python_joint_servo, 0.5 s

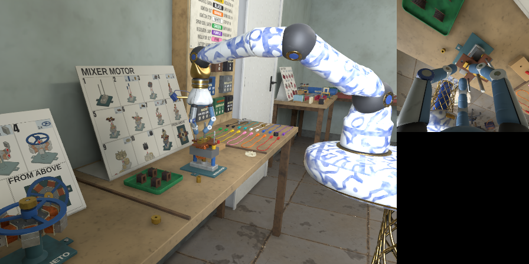R joints -55 61 -69 77 56 79 73, 580 180 170, -1 0 -100, 5 -100 0, 27, tips 0 -22 146, 19 11 147, -19 11 146. Torso joints 554. Base. Camera 94 1051 412, 47 -85 -25, -87 -49 3
arm.servo_j([-0.955, 1.063, -1.204, 1.349, 0.982, 1.375, 1.280])
arm.gripper.move(0.027)
arm.move_thumb(0.000, -0.022, 0.146)
arm.move_index(0.019, 0.011, 0.147)
arm.move_middle(-0.019, 0.011, 0.146)
torso.move(0.554)
base.move(0.000, 0.000, 0.000)

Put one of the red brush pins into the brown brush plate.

arm.servo_j([-0.791, 0.990, -1.195, 1.325, 0.898, 1.403, 0.920])
arm.move_middle(-0.018, 0.010, 0.147)
